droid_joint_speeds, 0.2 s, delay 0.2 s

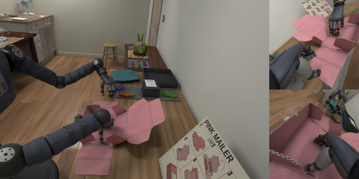R joints 71 24 -73 70 99 -66 -51, 589 -34 797, 1 1 -100, 3 100 1, 83, tips 14 -2 124, 21 96 126, 4 96 125, -13 96 122, -27 96 107. L joints 33 30 -1 91 69 -87 -23, 577 254 850, -1 -32 -95, -76 62 -20, 45, tips 15 -17 124, 21 -77 125, 4 -77 125, -12 -77 122, -27 -79 109. Torso joints 582. Base. Camera 670 -665 1428, 8 86 -50, 100 -4 8

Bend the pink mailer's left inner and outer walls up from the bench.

[0.00, 0.00, 0.00, 0.00, 0.00, 0.00, 0.00, 0.16, 0.005, 0.001, -0.001, 0.000, 0.000, 0.000, 0.000, 0.000, 0.000, 0.000, 0.000, 0.000, 0.000, 0.000, 0.000, -0.28, 0.08, 0.23, 0.10, 0.40, 0.01, -0.81, 0.49, -0.002, 0.008, 0.000, 0.000, -0.008, 0.000, 0.000, -0.010, 0.000, 0.000, -0.009, 0.000, 0.003, -0.005, 0.000, 0.000, 0.000, 0.000, 0.00]
